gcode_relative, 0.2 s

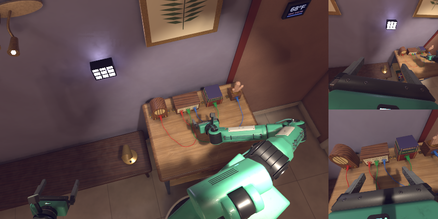R 472 -384 992, 72 -34 -61, -43 -90 -1, 110. L 500 366 1445, 68 -52 -53, -64 -76 -8, 110. Base. Camera 92 154 2381, 37 -26 -89, -64 -77 -5

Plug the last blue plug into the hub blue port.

T1 G91 G1 X-5.8 Y3.1 Z4.9 A0.0 B0.0 C0.0 S110.0
